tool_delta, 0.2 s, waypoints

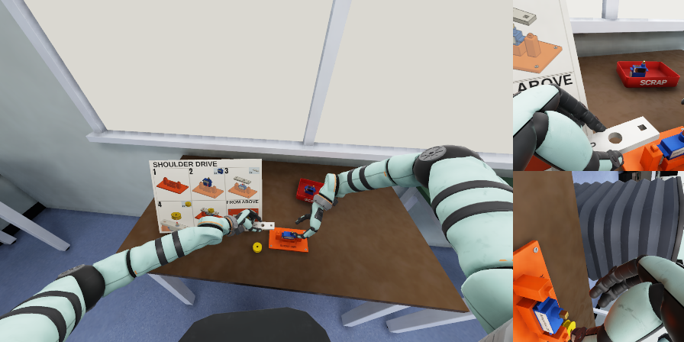R 153 582 323, -65 76 9, -13 0 -99, 36, tips 13 15 104, 18 63 106, 3 63 106. L 13 585 339, 73 67 -8, -11 1 -99, 13, tips 13 -21 104, 12 -56 105, 6 -38 53. Base. Camera 676, 0 68 73, 100 0 0

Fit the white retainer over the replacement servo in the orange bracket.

R527500461504492505499t500499500i500500500m500500500 L527500528501495505487t501480494i504520493m500500500 B500500500
